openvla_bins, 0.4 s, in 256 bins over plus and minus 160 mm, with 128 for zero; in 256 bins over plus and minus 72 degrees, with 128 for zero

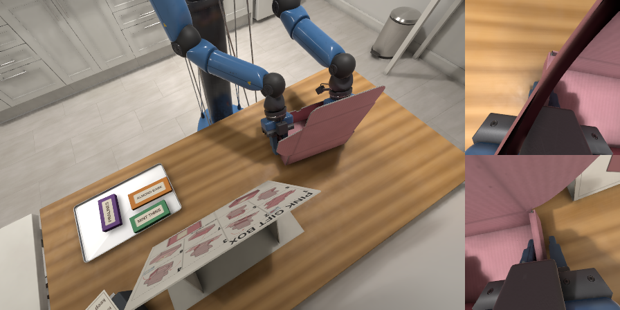R 168 -22 755, 22 82 53, -94 32 -11, 27. L 390 -97 790, 22 80 55, -94 33 -11, 13. Base. Camera 692, -6 -48 -87

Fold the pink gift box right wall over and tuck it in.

128 127 126 128 128 128 1 128 128 128 128 128 128 12 128 128 128
